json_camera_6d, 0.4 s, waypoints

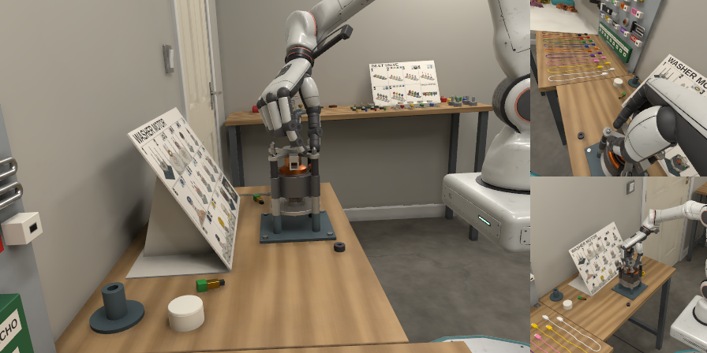R 88 -66 857, 29 96 1, -71 22 -66, 6, tips 22 47 176, 22 87 178, 9 62 106, -14 57 94, -31 56 84. Base. Camera 1165, -6 -96 -27
{"arm": {"position": [0.088, -0.066, 0.857], "rotation": [0.636, -0.192, -0.748, -0.714, 0.223, -0.664], "gripper": 0.006, "thumb": [0.022, 0.047, 0.176], "index": [0.022, 0.087, 0.178], "middle": [0.009, 0.062, 0.106], "ring": [-0.014, 0.057, 0.094], "little": [-0.031, 0.056, 0.084]}, "base": [0.000, 0.000, 0.000]}

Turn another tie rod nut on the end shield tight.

{"arm": {"position": [0.109, -0.062, 0.839], "rotation": [0.637, -0.187, -0.748, -0.713, 0.225, -0.664], "gripper": 0.006, "thumb": [0.021, 0.046, 0.177], "index": [0.022, 0.087, 0.178], "middle": [0.009, 0.062, 0.105], "ring": [-0.014, 0.057, 0.094], "little": [-0.030, 0.056, 0.084]}, "base": [0.000, 0.000, -0.001]}
